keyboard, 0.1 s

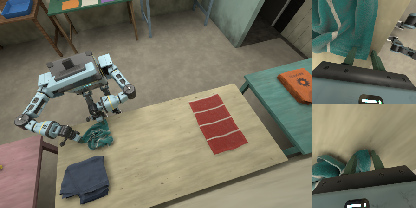R -671 1186 354, 5 100 -2, -92 6 38, 42. L -509 1186 526, 4 100 -5, -39 6 92, 44. Base. Camera 2000, -3 86 50, 100 4 0

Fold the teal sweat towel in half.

R> d1
